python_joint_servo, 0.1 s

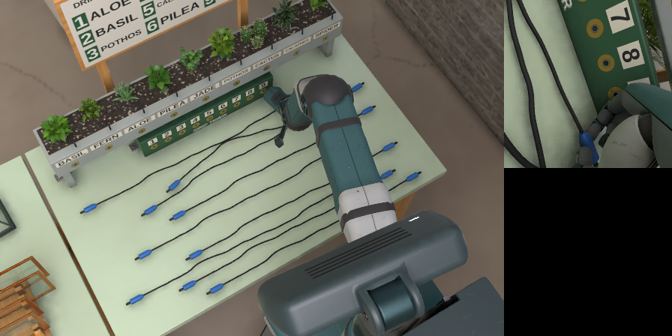R joints 16 82 80 -26 -36, 660 -185 -1, 11 -40 -91, 98 21 2, 3, tips 17 33 106, 18 59 107, 6 44 74. Torso joints 781. Base. Camera -135 363 1684, 36 -20 -91, -50 -87 -1
arm.servo_j([0.286, 1.430, 1.388, -0.456, -0.636])
arm.gripper.move(0.003)
arm.move_thumb(0.017, 0.033, 0.106)
arm.move_index(0.018, 0.059, 0.107)
arm.move_middle(0.006, 0.044, 0.074)
torso.move(0.781)
base.move(0.000, 0.000, 0.000)

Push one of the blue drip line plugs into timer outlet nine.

arm.servo_j([0.287, 1.432, 1.388, -0.456, -0.637])
arm.gripper.move(0.000)
arm.move_thumb(0.019, 0.043, 0.100)
arm.move_index(0.020, 0.048, 0.101)
arm.move_middle(0.006, 0.044, 0.071)
